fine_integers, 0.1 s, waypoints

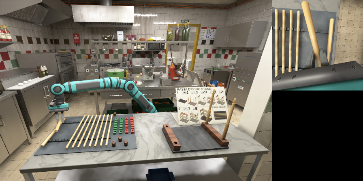R 272 -922 100, 27 -7 -96, -6 -100 6, 17. Base. Camera 1146 -753 589, -85 40 -34, 42 91 0
27239,-92183,9979,30428,-748,4270,1664,0,0,0

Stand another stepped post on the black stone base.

27794,-89582,12920,29001,4342,5862,879,70,-71,0
